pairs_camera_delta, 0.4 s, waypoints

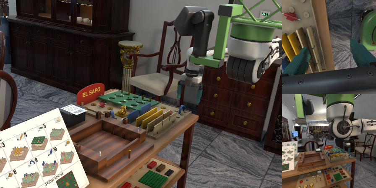R 244 21 1591, -8 93 35, 87 24 -44, 94. Base. Camera 720, 8 -93 -35

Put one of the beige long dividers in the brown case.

position x=+0 y=+0 z=+0 | base forward=+63 left=+80 turn_left=-2.0
